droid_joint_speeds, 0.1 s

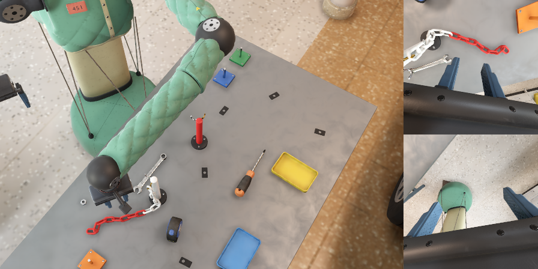R joints -6 124 21 129 124 -78 44, 525 -369 335, 0 0 -100, 0 -100 0, 110. L joints 101 5 -100 73 -77 84 -118, 844 -190 160, 0 0 -100, -7 -100 0, 40. Torso joints 618. Base. Camera 1349 -173 1397, -42 22 -88, 45 89 1

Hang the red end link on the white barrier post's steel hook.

[0.00, 0.00, 0.00, 0.00, 0.00, 0.00, 0.00, 0.00, -0.03, -0.17, -0.05, -0.14, 0.00, -0.06, 0.76, 0.64, 0.000, 0.000, 0.000, 0.00]
